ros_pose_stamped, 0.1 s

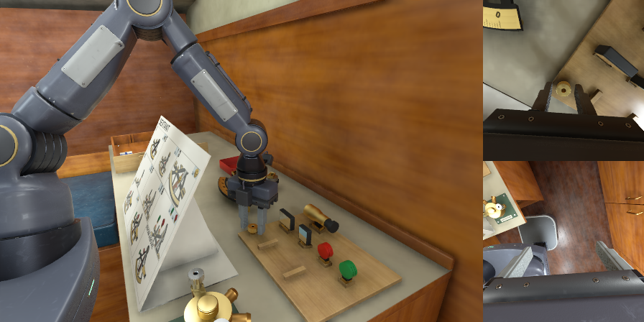R 300 -353 395, 0 0 -100, 0 -100 0, 110. L 487 223 32, 0 0 -100, 71 -71 0, 38. Base. Camera 365 -324 406, 17 92 -34, 98 -19 -3
right_pose: {position: {x: 0.2999, y: -0.3531, z: 0.3947}, orientation: {x: -1.000, y: 0.000, z: 0.001, w: 0.000}}
right_gripper: {position: 0.1100}
left_pose: {position: {x: 0.4868, y: 0.2231, z: 0.0319}, orientation: {x: -0.924, y: -0.381, z: 0.000, w: 0.002}}
left_gripper: {position: 0.0381}
base: {forward: 0.0000, left: 0.0000, turn_left: 0.000}

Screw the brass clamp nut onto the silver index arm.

right_pose: {position: {x: 0.2996, y: -0.3532, z: 0.3947}, orientation: {x: -1.000, y: 0.000, z: 0.000, w: 0.000}}
left_pose: {position: {x: 0.4867, y: 0.2237, z: 0.0298}, orientation: {x: -0.925, y: -0.381, z: -0.001, w: 0.002}}
base: {forward: -0.0001, left: 0.0002, turn_left: 0.000}
